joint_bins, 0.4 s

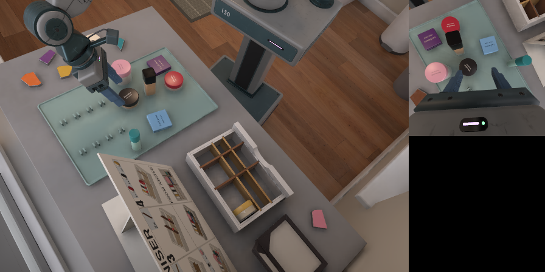R joints 29 62 30 63 -7 79 31, 637 -84 94, -28 38 -88, 63 76 13, 68. Torso joints 530. Camera 904 291 721, -44 -18 -88, -60 78 14

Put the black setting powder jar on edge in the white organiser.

124 165 121 66 142 192 144 158 128
